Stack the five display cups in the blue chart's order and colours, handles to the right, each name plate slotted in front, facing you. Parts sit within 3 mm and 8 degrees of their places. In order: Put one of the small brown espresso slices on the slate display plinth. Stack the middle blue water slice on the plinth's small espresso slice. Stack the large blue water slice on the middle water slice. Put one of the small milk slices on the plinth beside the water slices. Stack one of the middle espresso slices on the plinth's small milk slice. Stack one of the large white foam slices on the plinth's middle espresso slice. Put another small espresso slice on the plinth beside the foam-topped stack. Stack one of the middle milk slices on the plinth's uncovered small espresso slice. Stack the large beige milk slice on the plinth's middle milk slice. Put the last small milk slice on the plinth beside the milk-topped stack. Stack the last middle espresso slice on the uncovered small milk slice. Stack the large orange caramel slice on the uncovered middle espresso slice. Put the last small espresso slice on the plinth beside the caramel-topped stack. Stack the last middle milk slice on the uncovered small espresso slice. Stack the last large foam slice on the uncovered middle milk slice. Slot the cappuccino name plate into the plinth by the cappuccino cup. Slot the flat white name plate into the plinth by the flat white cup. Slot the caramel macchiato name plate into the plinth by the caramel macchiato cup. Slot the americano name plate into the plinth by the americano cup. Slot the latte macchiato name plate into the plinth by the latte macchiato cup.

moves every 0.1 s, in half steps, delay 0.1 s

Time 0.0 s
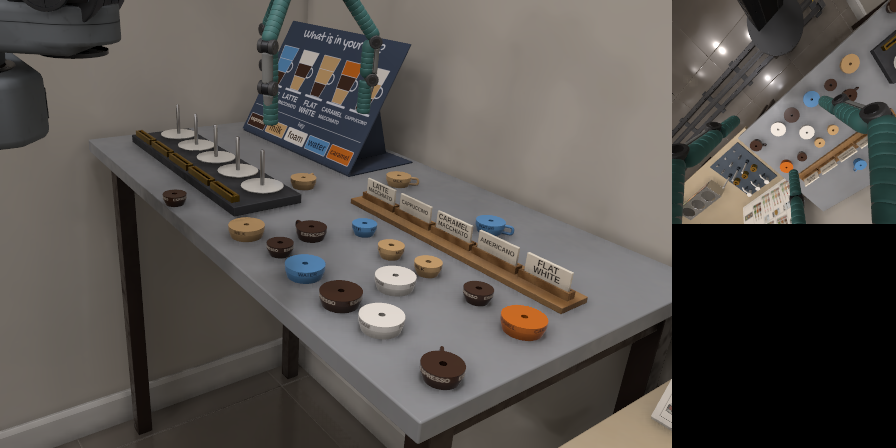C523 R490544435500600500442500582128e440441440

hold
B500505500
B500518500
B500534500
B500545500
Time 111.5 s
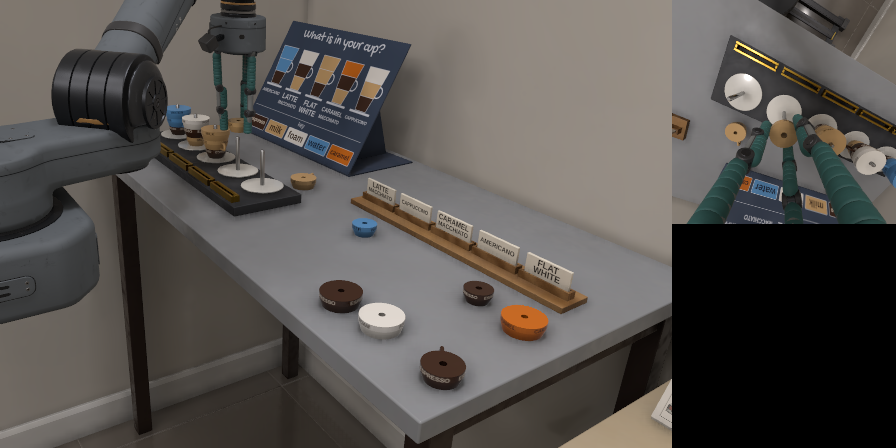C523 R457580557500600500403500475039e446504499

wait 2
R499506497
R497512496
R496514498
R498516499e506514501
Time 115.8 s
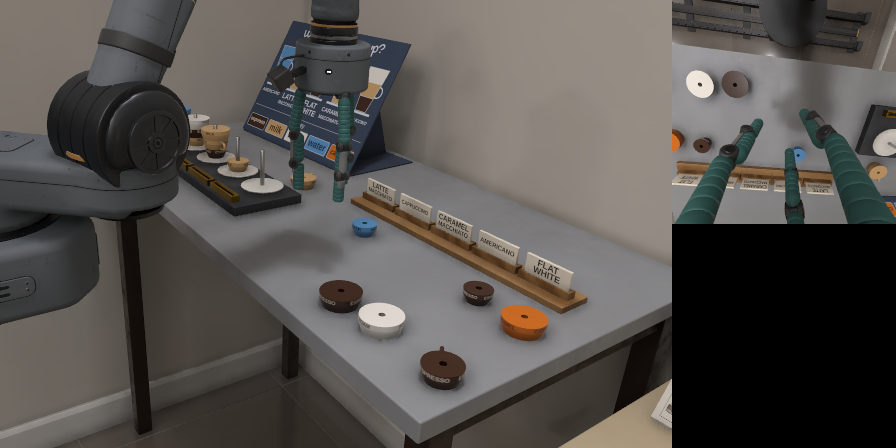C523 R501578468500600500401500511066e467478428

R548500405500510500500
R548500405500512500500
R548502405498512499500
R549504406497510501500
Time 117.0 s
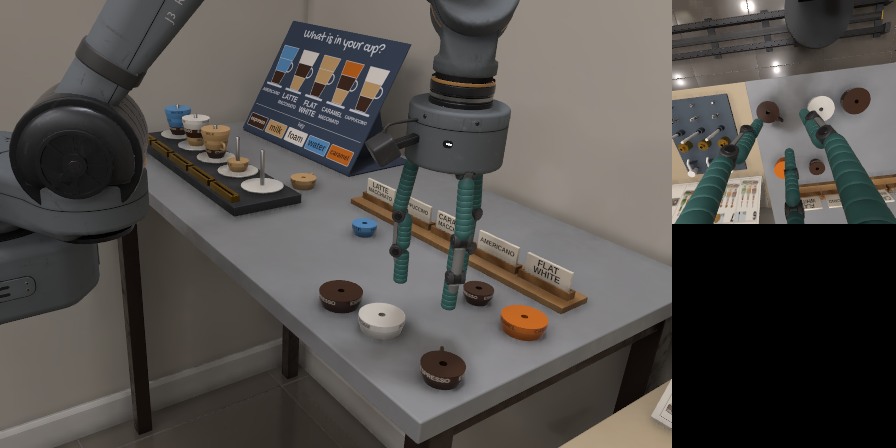C523 R532584407499600500406500534066e481482399

R511536483
R504528496
R500520500
R498510499
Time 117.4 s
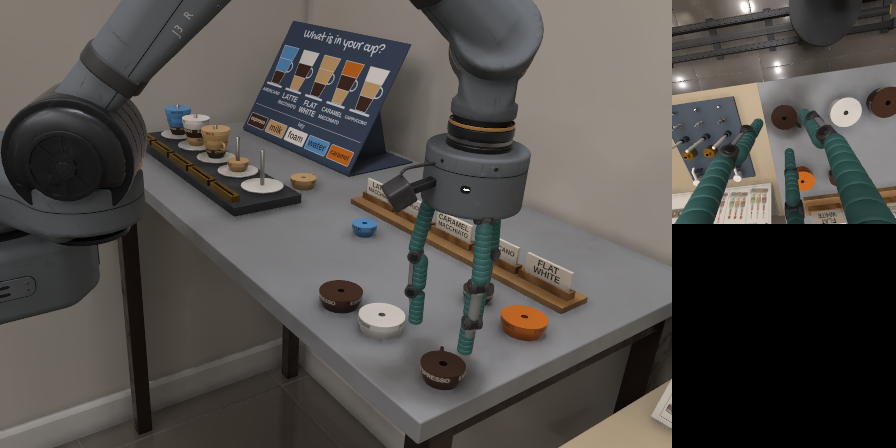C523 R535592401499600499406500535066e486486396

R500504500
hold
hold
hold
R497514501e501508494
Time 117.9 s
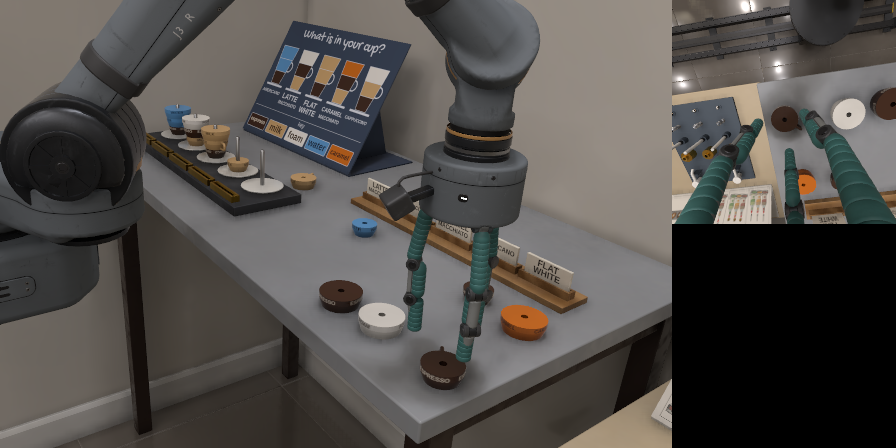C523 R535594401500600499406500535066e487486396

R496530500503502499500
R496546498
R496554498501500498460
R497546501500500500460
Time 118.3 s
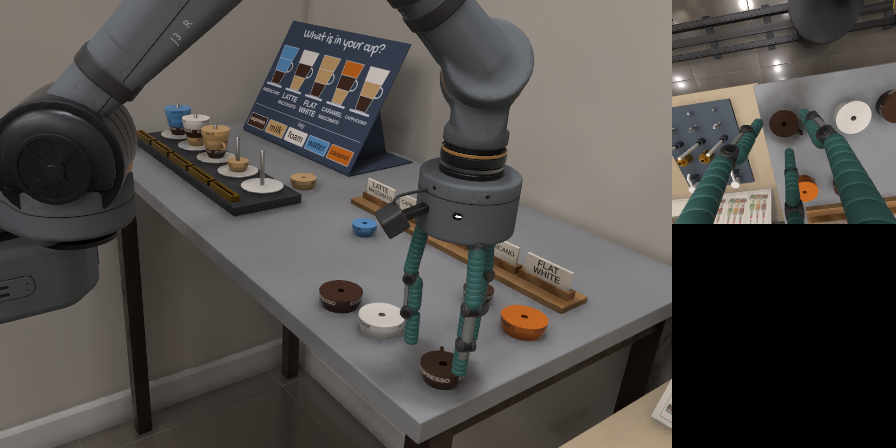C523 R534600401500600500407500536066e488489395

R498526499500500500460
R500510500500500500460
R500502500500500500460
R500502500500500500490
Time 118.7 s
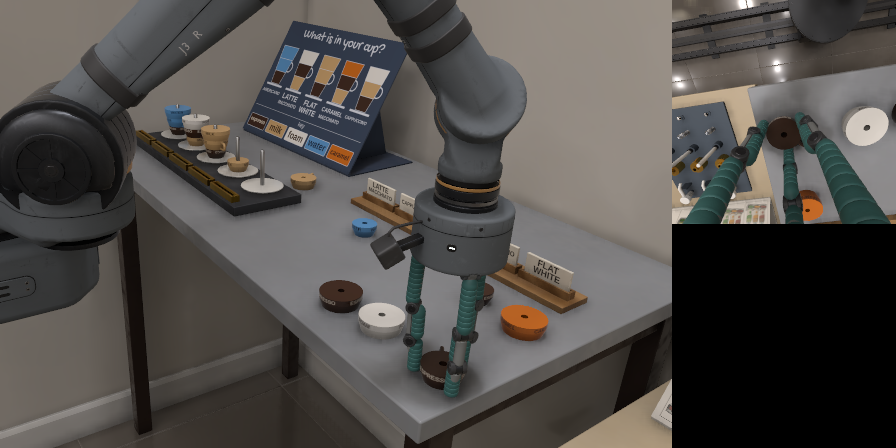C523 R534606401500600500407500536048e491492396

R500502500500500500490
R500502500500500500490
hold
hold
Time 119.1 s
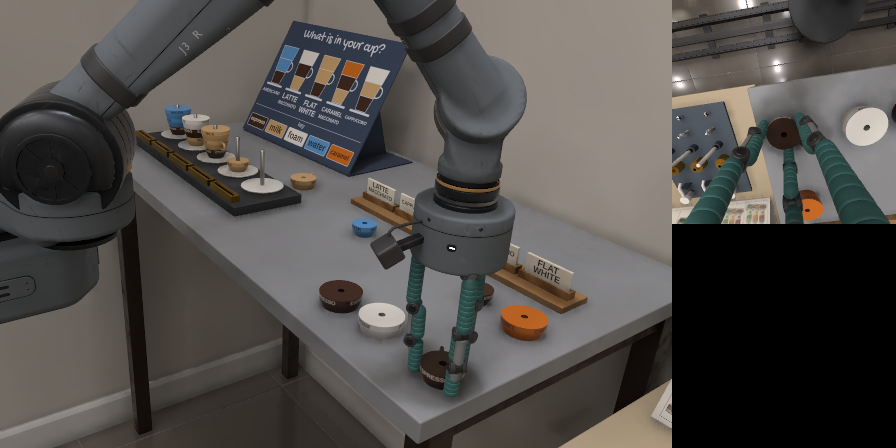C523 R534606401500600500407500536047e491492396

hold
R500486500
R499466502
R496436509500508500500
R491414518500516500500
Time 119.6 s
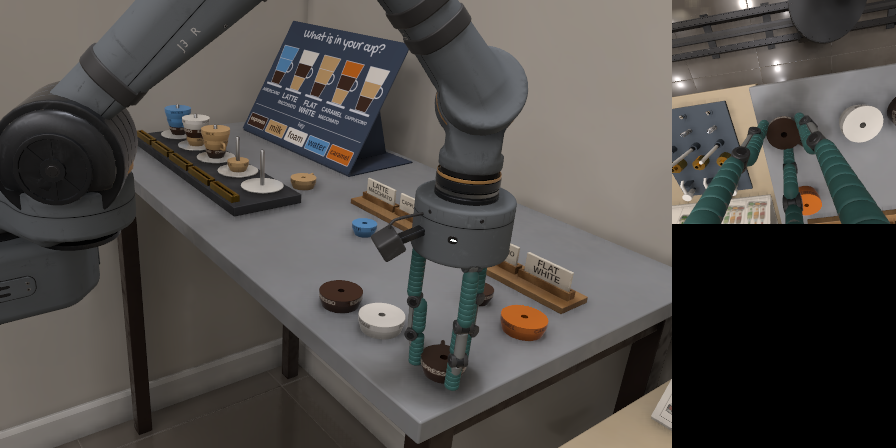C523 R534603401500600500407500536047e489490395

R483414534500526500500
R476426548499532502500
R469442563501536503500
R463456573501536503500
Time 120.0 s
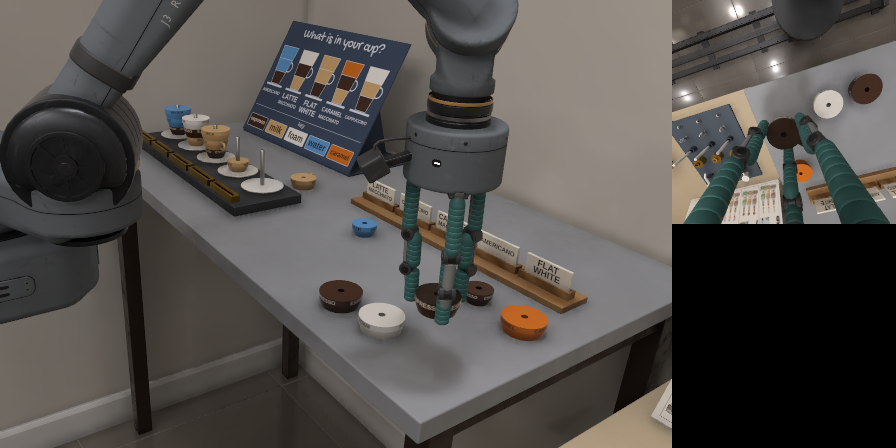C523 R530585408501600500415501552047e480482398

R459466578501536503500
R459474582500536500500
R458482584500536500500
R458488584501538503500
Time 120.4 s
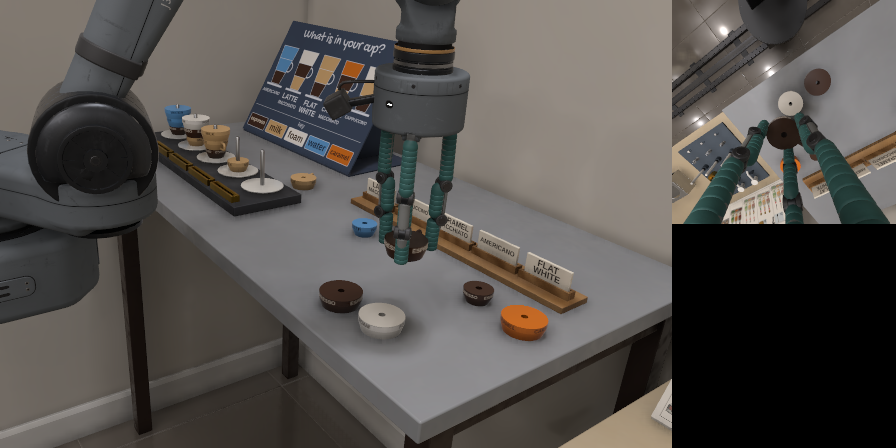C523 R522577424501600500432501573047e472477406

R458492584501538503500
R458496584502536501500
R458498584502536501500
R456500583502536501500
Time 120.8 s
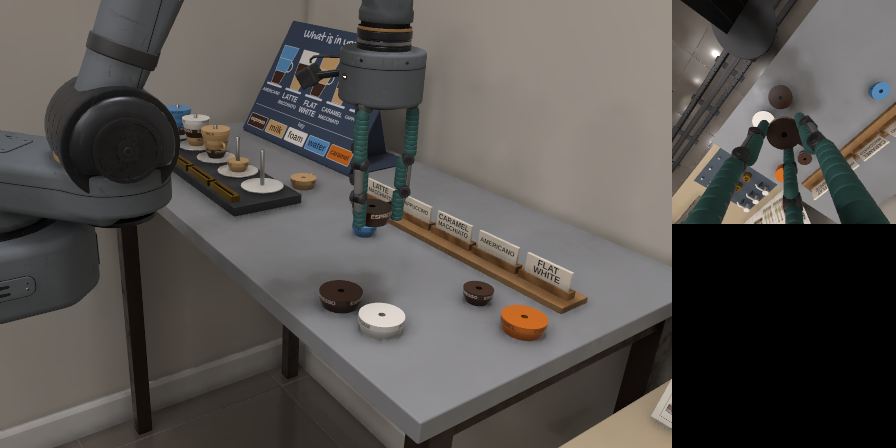C523 R513575443501600500455501589047e467476415

R456500583500536500500e491502540
R458500584500538500500
R459500582502538501500
R458500584502536501500
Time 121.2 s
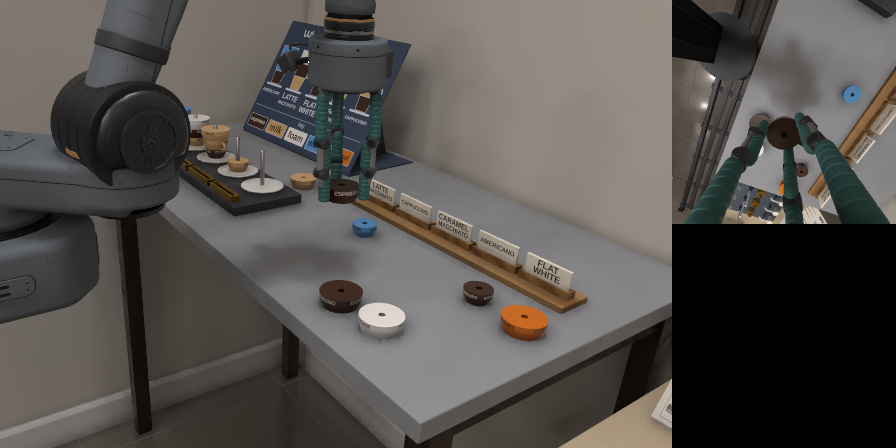C523 R504575461501600499482501598047e465476425

R458500584502536501500
R458500584502536501500
R458498584502536501500
R458498584500538500500
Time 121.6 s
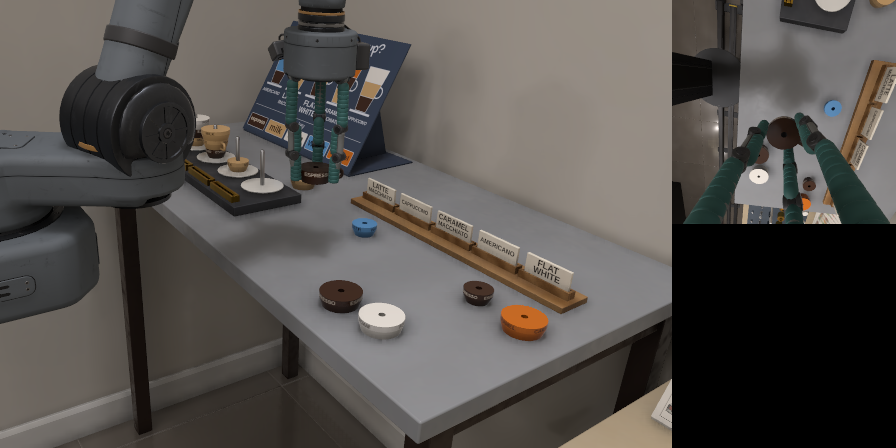C523 R495575480500600500509500600047e463477437

R458500584500538500500
R458500584500536500500
R458500584503536499500
R459500582503536499500
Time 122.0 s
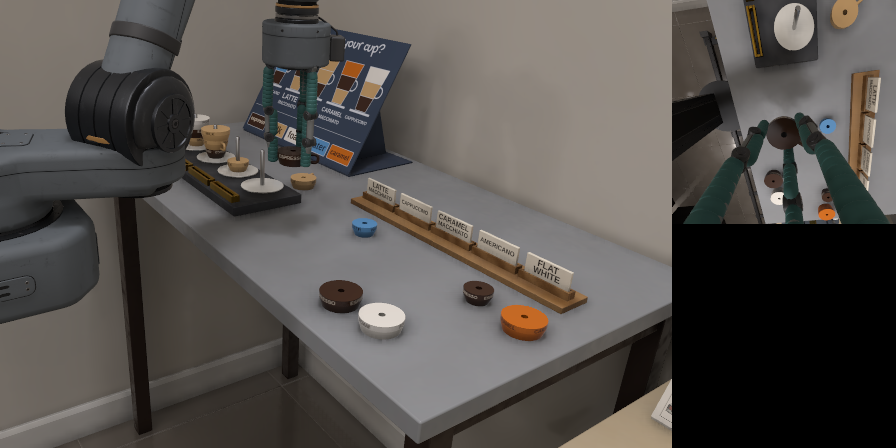C523 R485575498500600499536501593047e460479450

R459500582502536501500
R458500584500536500500
R458500584500536500500
R458500584501536498500
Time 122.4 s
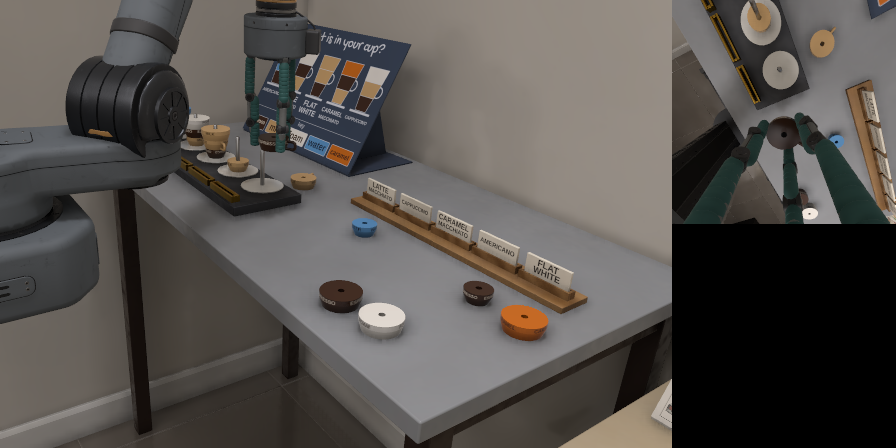C523 R476575516500600499561501580047e457483465

R458500584503536499500
R458502584503536499500
R458502584502536501500
R458502584500536500500
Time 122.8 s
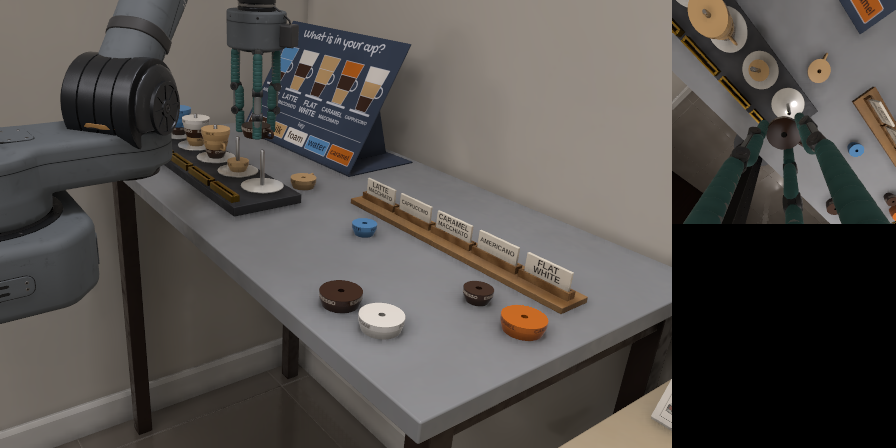C523 R467575535500600499580501560047e451489480

R460504580501530498500
R462506575503524499500
R472510555503514499500
R484514537
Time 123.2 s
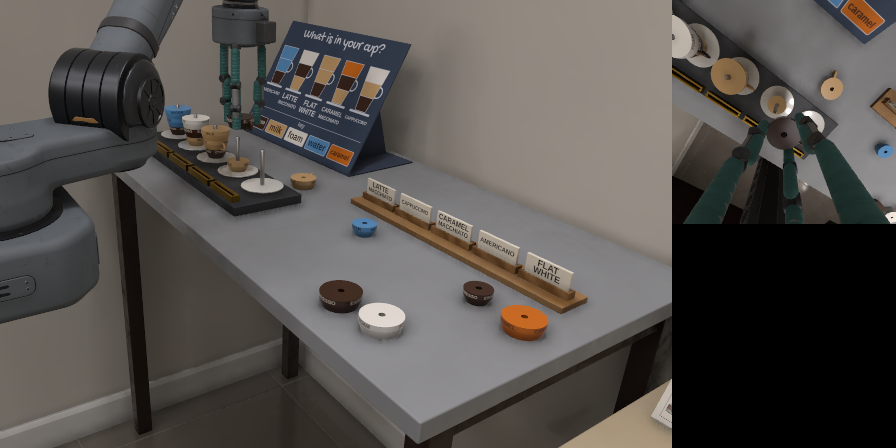C523 R458576552500600499592501539047e445498496

R494516517502502501500
R500516504
hold
R500502500
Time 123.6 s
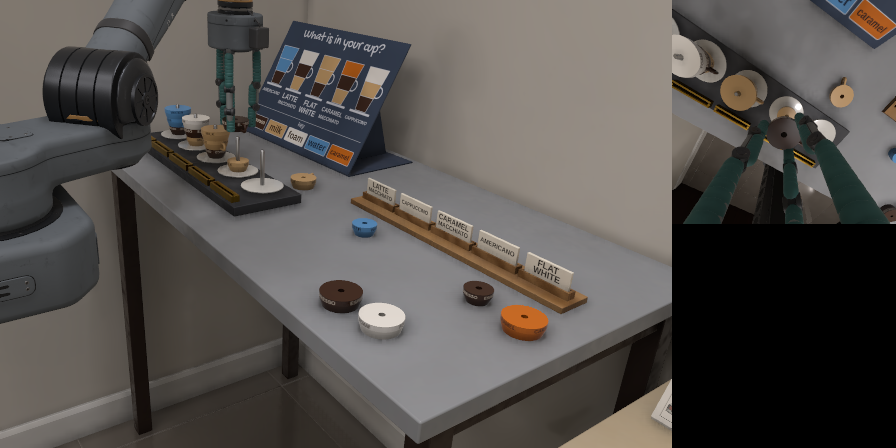C523 R456580557500600500593501536047e444502500

hold
hold
hold
R504506496500498500500
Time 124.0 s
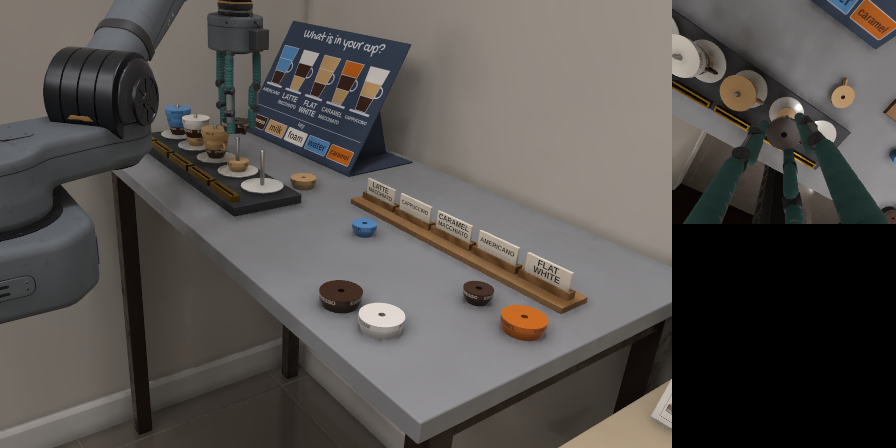C523 R456580557500600500593500537047e444502500

R508510493
R506514496
R501518498e507510499
R498528499
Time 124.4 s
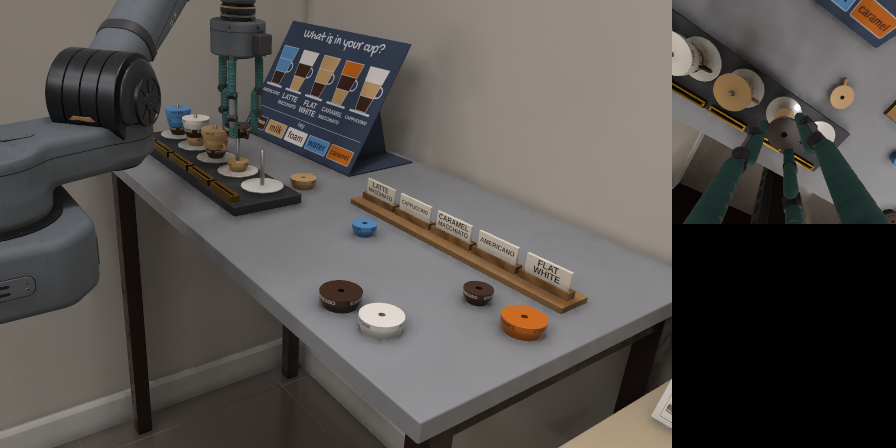C523 R457583556499600500593501537047e445502499

R500538500
R500546500
R500548500
R500534500
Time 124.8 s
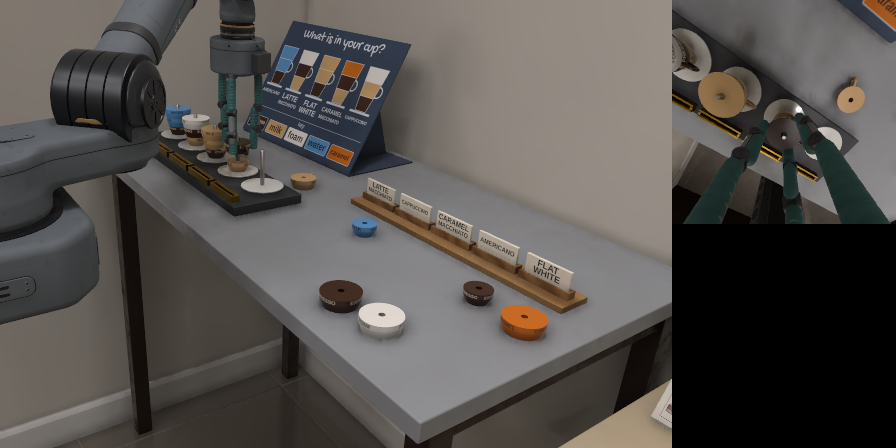C523 R457591556500600499593501538047e446505500

R500518500500500500517
hold
hold
hold
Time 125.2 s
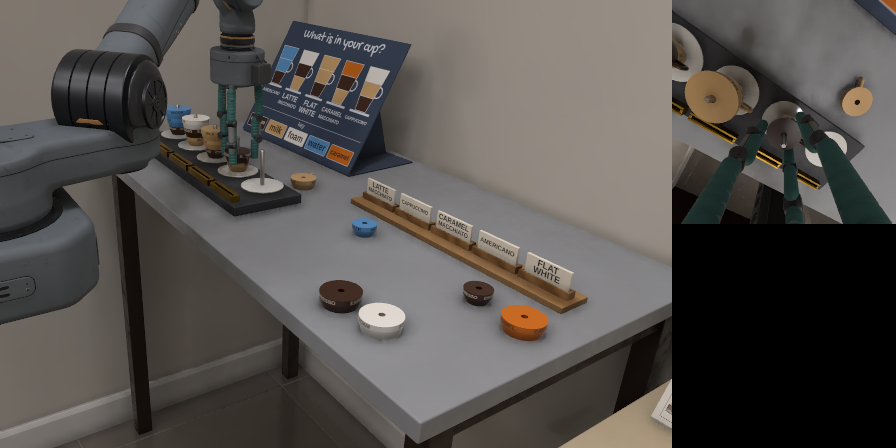C523 R457595556500600499593500538055e446507500

R502500501
hold
hold
hold
R498484499
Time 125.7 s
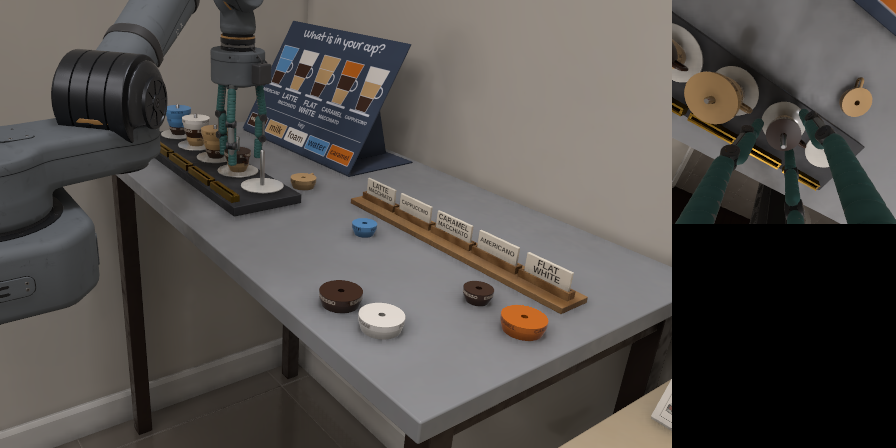C523 R457595556500600499593501538064e446507501

R502466496
R516446481
R533438461500500500510
R553448439
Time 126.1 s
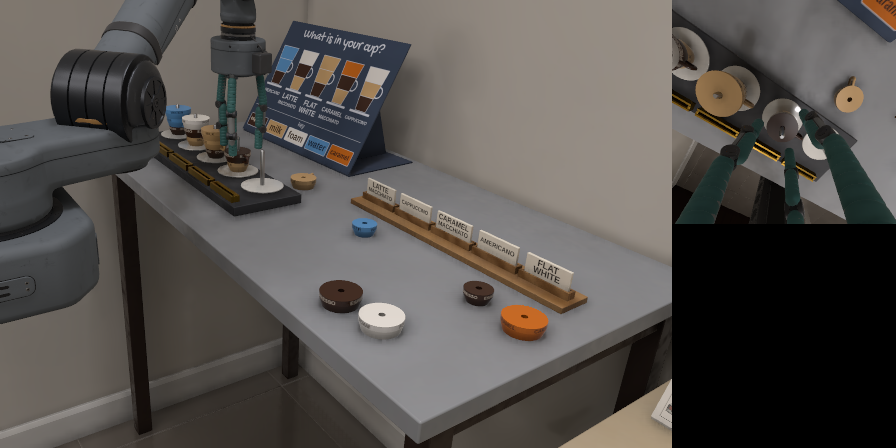C523 R458589555500600500593500538064e446503498

R564466427
R569480420
R567488420
R567492420
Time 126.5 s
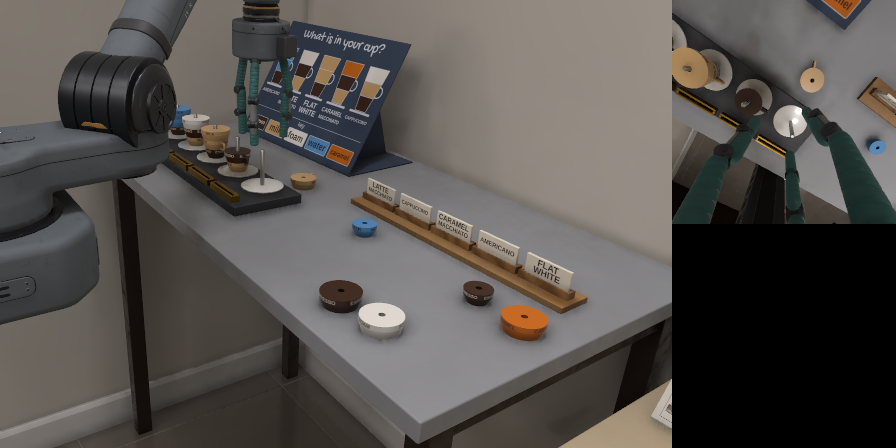C523 R471580540500600500593500538074e454493485

R569494420
R570496419
R570498419
R570500419
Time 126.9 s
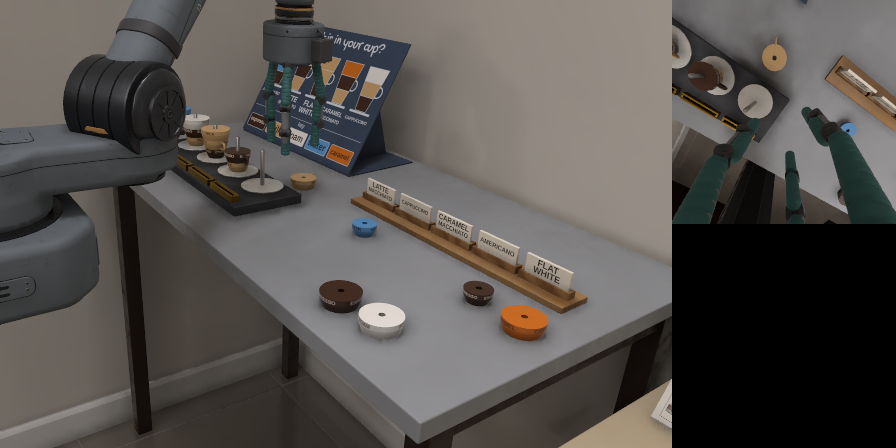C523 R486579522500600500593500538074e462488471

R569500420
R569500420
R569500420
R570500419e534498445
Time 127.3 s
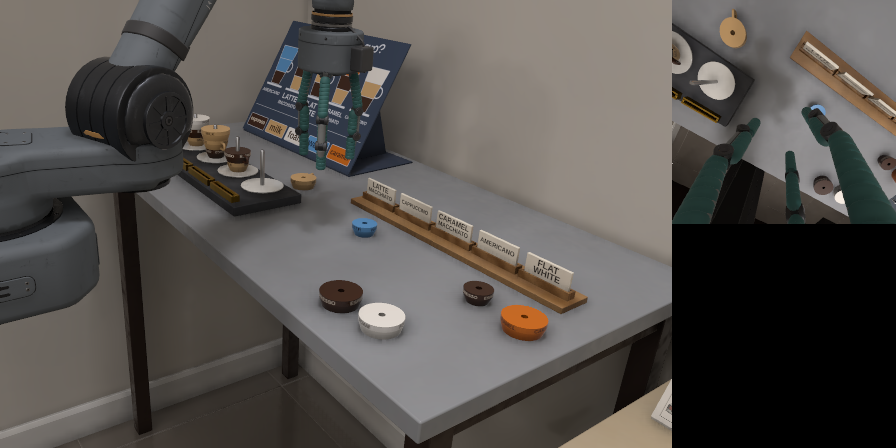C523 R501579504499600500593501538074e469485459

R570500419e534500445
R570500419e531500451
R569500420e532502454
R568500422499500497500e531504455
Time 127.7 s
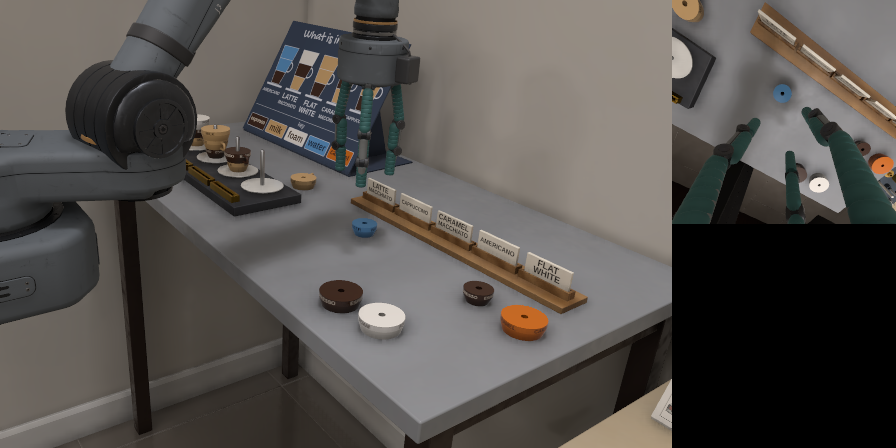C523 R516579486499600500593501538074e477485448

R569500420
R570500419
R570502419
R570504419
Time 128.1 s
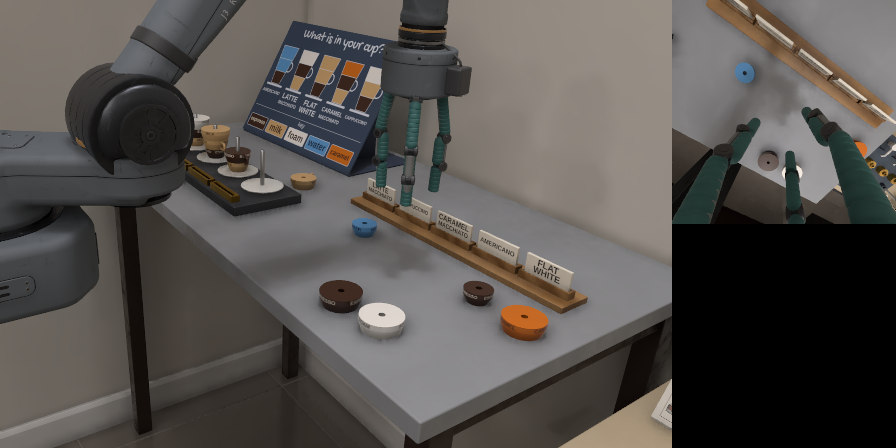C523 R531578469500600500593500538074e484486438

R569506420
R569506420
R569510420
R570516419
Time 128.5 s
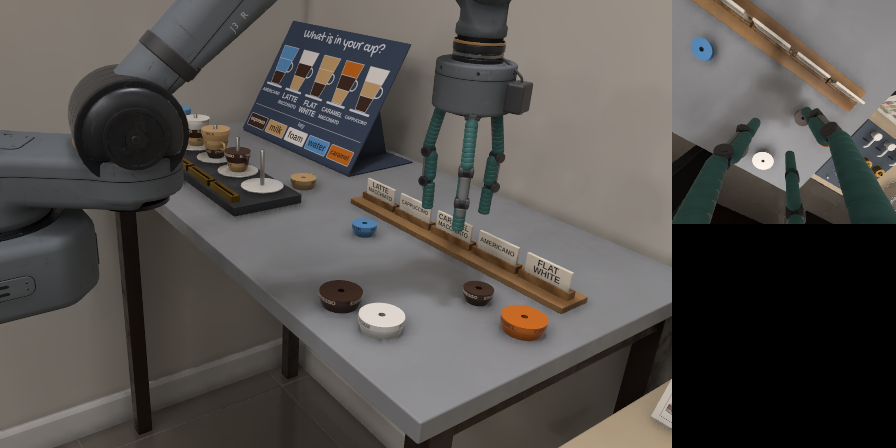C523 R546580451500600500592500538074e493491430

R568522422
R561532432
R551540443
R531540464
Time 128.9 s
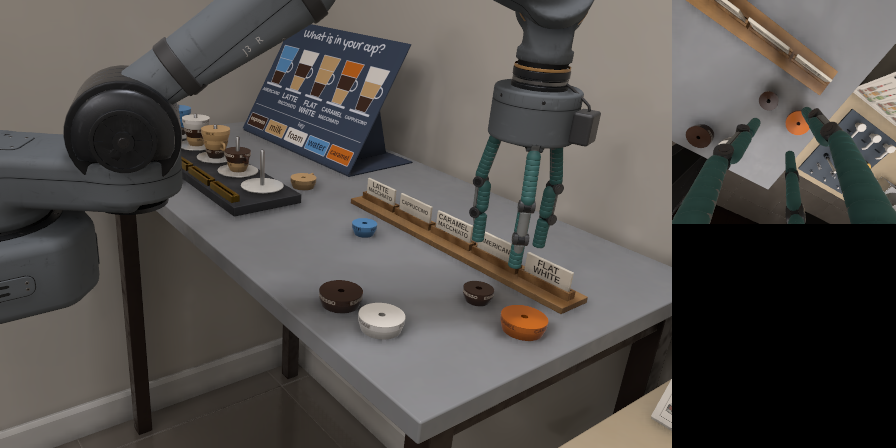C523 R560584434499600500593501538074e504500422

R515536483
R504528497
R502520501
R501512503
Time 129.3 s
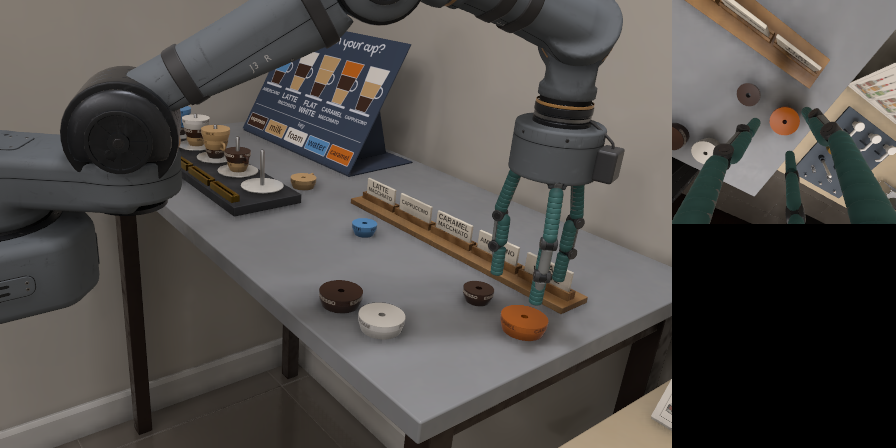C523 R564592429500600500593500538074e508505420

hold
R500500500
hold
hold
R499514497
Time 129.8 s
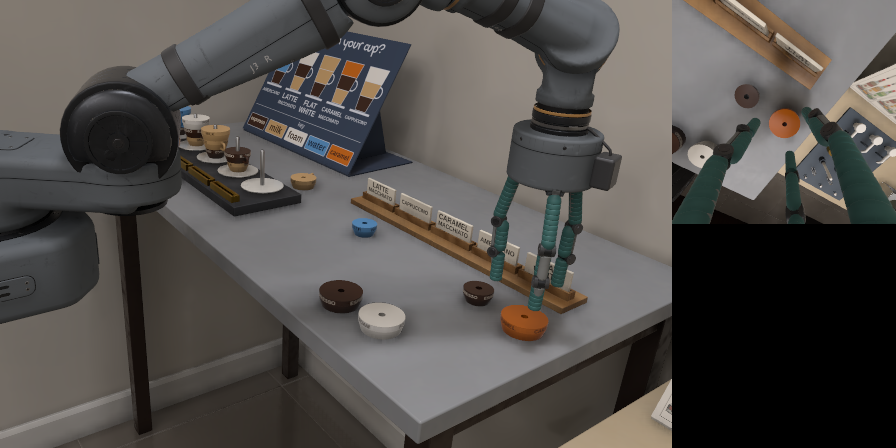C523 R565594429500600500593500538074e508505420

R498530495500502500500
R501546494502502501500
R500554496502502501460
R500546496500500500460
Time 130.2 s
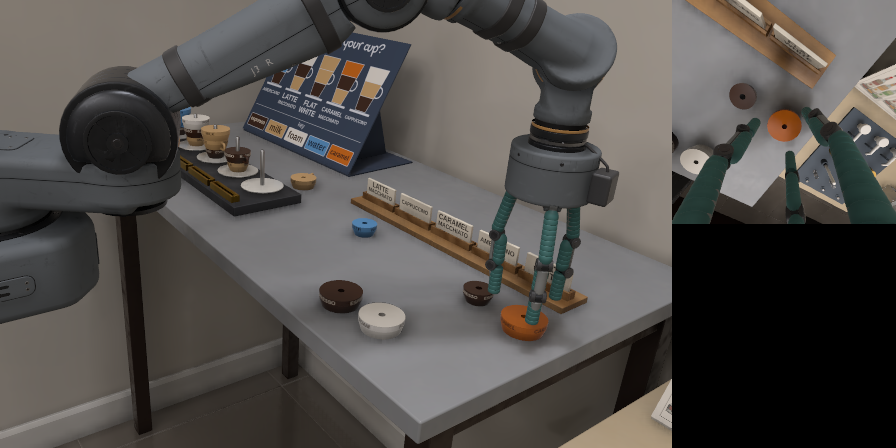C523 R565600429500600500593500537074e509507420

R500526500501500498460
R500510500501500498460
R500502500500500500460
R502500501500500500490
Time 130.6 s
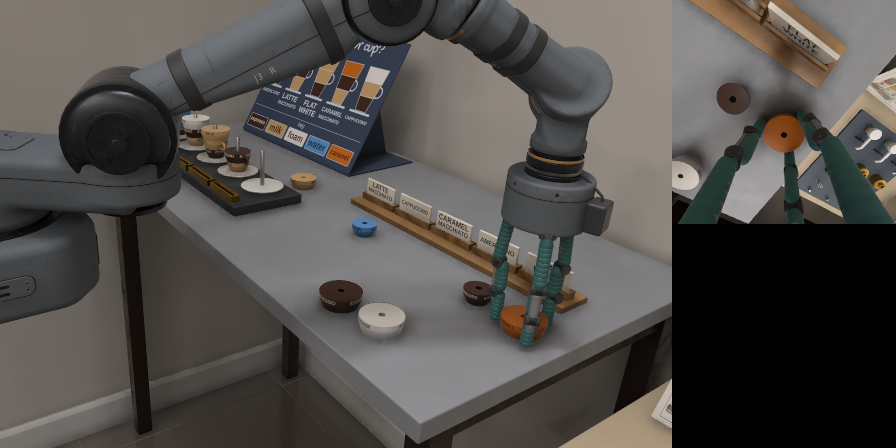C523 R564607428500600500593500537057e511510419

R502500501500500500490
R500500500500500500490
hold
hold
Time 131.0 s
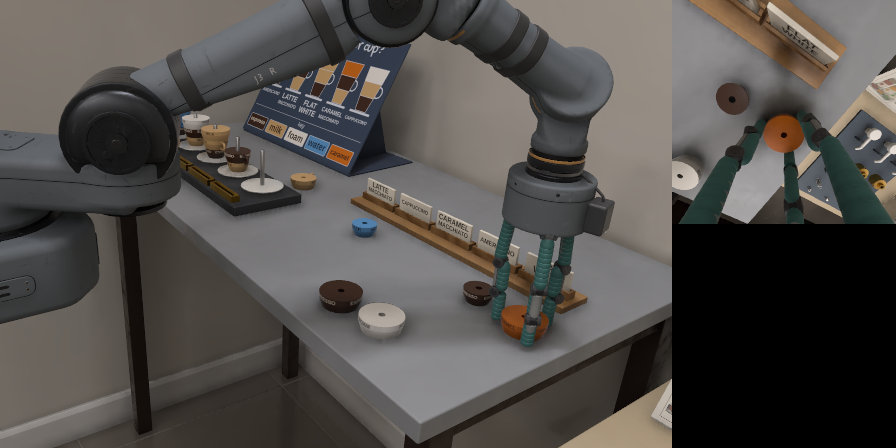C523 R565607428500600500593500537056e511510419

hold
R500482500
R499462502
R494432508
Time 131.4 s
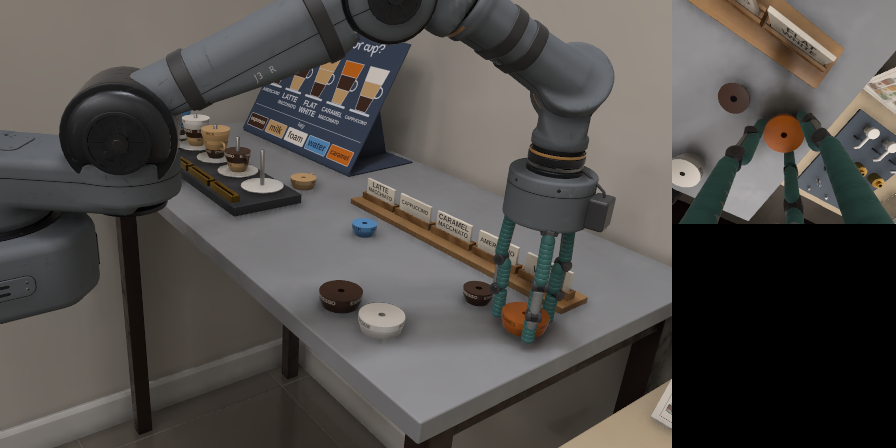C523 R565604428500600501593500537056e511509419

R485412517
R469410536e465454512
R454422551e457452519
R441440564e453454530
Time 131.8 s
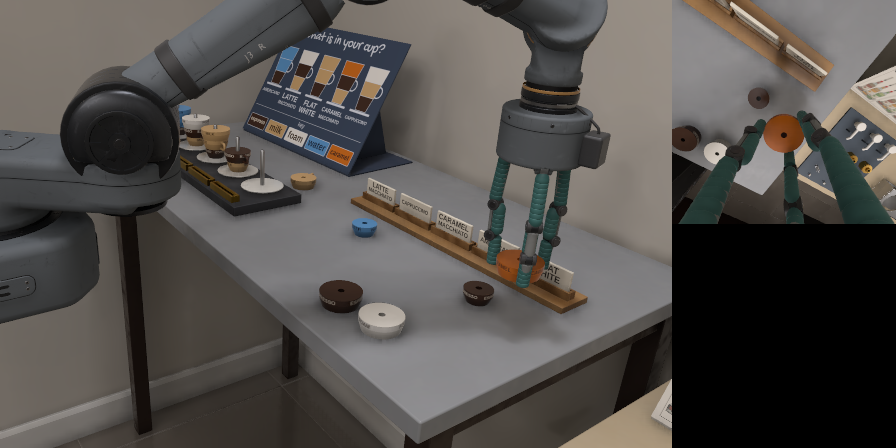C523 R560586434501600501593499537056e505501421

R435454577
R432468582
R430478581
R427486582
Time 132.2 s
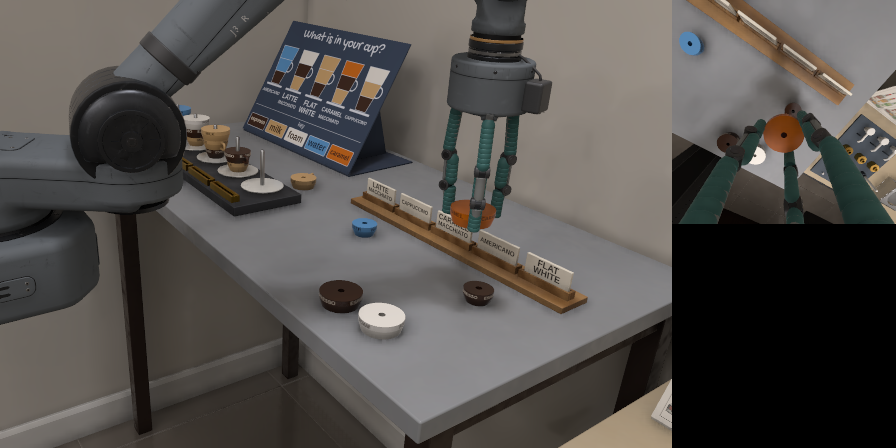C523 R546577450501600500593499537056e494491428

R428492585
R428496585
R429498583
R427500582
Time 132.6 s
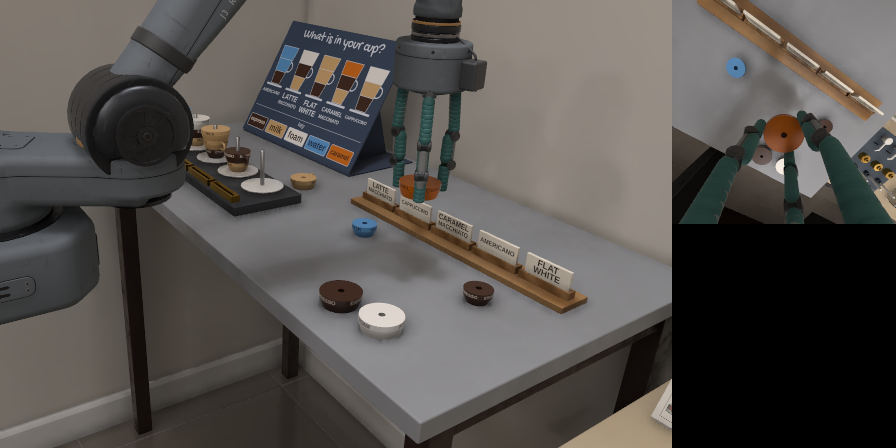C523 R531576468500600500593500537056e484485437

R429500583
R429500583
R429498583
R429500583e472504542
